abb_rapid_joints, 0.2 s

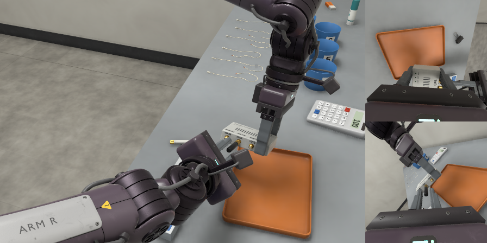R joints 67 8 -96 65 -9 17 -73, 559 236 138, 15 93 -34, 69 -34 -63, 19. L joints 91 30 -116 39 -73 40 93, 619 306 114, -5 -34 -94, -14 -93 34, 64. Torso joints 814. Camera 664 -302 642, -27 73 -63, 94 34 0
T_ROB_R: MoveAbsJ [67.1,7.8,-95.9,64.9,-9.4,16.7,-73.2], vmax, fine, tool0;
T_ROB_R: g_MoveTo 18.6;
T_ROB_L: MoveAbsJ [91.1,30.1,-116.2,39.0,-72.5,40.3,93.3], vmax, fine, tool0;
T_ROB_L: g_MoveTo 64.5;
Set_torso [814.4];

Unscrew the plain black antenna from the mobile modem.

T_ROB_R: MoveAbsJ [62.7,7.7,-87.4,64.3,-16.8,15.1,-55.1], vmax, fine, tool0;
T_ROB_L: MoveAbsJ [91.2,30.1,-116.2,38.9,-72.6,40.4,93.3], vmax, fine, tool0;
T_ROB_L: g_MoveTo 54.5;
